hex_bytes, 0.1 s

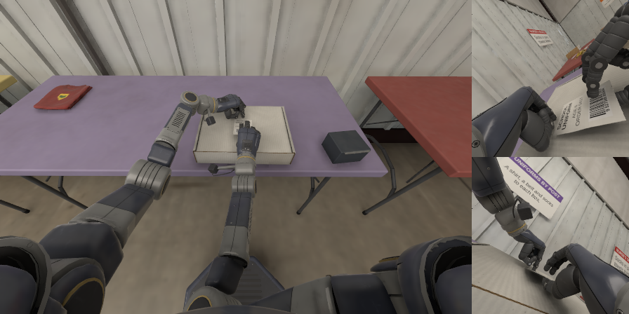R 29 458 476, 3 50 87, 11 -86 49, 12, tips 15 34 124, 24 61 125, 6 61 126, -10 41 66, -22 40 59. L 27 475 595, 49 84 23, -76 54 -35, 0, tips 21 -44 80, 17 -48 125, 6 -44 74, -10 -40 66, -22 -39 60. Base. Camera 560, 0 79 61, 100 0 0

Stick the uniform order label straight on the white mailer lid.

7FD7F97F9800800800E04800800800800800800800800800800800800800800800800800800800800800FFF8008008007FE80E7FA800800800800800800800800800800800800
